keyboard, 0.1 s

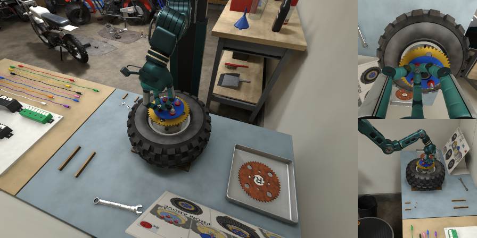R -62 396 389, 1 100 0, 66 -1 75, 9, tips 0 -13 152, 11 6 152, -11 7 152. Base. Camera 615, 1 77 64, 100 -1 0

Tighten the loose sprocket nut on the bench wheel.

> e12 x5 thumb 0 2 -1 index -2 -2 -2 middle 2 -1 -2
